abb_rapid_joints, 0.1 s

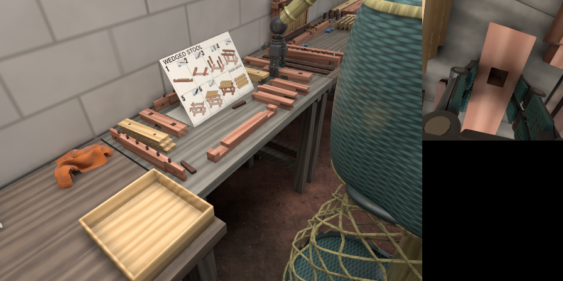R joints 130 45 13 98 -60 -46 16, 724 -486 826, 0 0 -100, 9 -100 0, 50. Torso joints 621. Base. Camera -70 739 1438, 61 -54 -59, -71 -70 -10
MoveAbsJ [129.6,45.1,13.5,97.7,-59.9,-45.9,15.8], vmax, fine, tool0;
g_MoveTo 49.7;
Set_torso [621.2];
Set_base [0.0,0.0,0.0];

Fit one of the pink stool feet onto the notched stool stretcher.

MoveAbsJ [131.2,45.1,13.3,98.3,-59.6,-46.8,15.4], vmax, fine, tool0;
g_MoveTo 39.8;
